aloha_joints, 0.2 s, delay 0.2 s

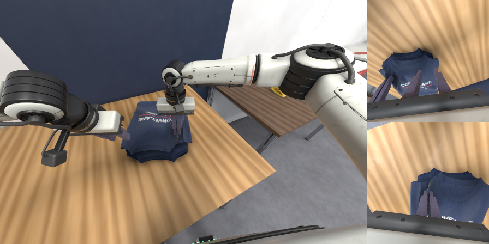R joints 99 13 -104 80 -80 80 -109, 500 -33 111, 1 1 -100, 11 99 1, 4. L joints 110 51 -103 130 -102 77 -105, 443 171 181, 42 -4 -91, 10 99 0, 40. Torso joints 348. Base. Head -8 45. Camera 150 -11 520, 70 -10 -71, -14 -99 0
[1.922, 0.886, -1.793, 2.267, -1.788, 1.345, -1.827, 0.31, 1.729, 0.234, -1.810, 1.397, -1.389, 1.391, -1.897, 0.03, 0.348, 0.000, 0.000, 0.000, -0.141, 0.787]

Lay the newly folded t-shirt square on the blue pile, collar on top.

[1.922, 0.886, -1.793, 2.267, -1.788, 1.345, -1.827, 0.31, 1.756, 0.220, -1.783, 1.330, -1.368, 1.412, -1.857, 0.03, 0.348, 0.000, 0.000, 0.000, -0.140, 0.787]
